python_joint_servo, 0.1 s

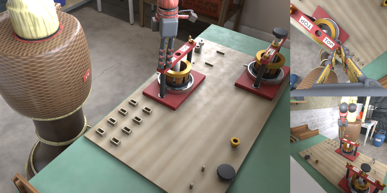R joints 1 7 37 100 1 37 155, 521 -9 961, -1 1 -100, 39 -92 -1, 17. Torso joints 265. Camera 663 -780 1530, -19 70 -69, 96 26 0
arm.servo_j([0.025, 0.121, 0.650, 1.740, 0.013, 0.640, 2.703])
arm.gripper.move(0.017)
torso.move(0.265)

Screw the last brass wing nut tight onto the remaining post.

arm.servo_j([0.021, 0.120, 0.651, 1.741, -0.001, 0.636, 2.918])
arm.gripper.move(0.050)
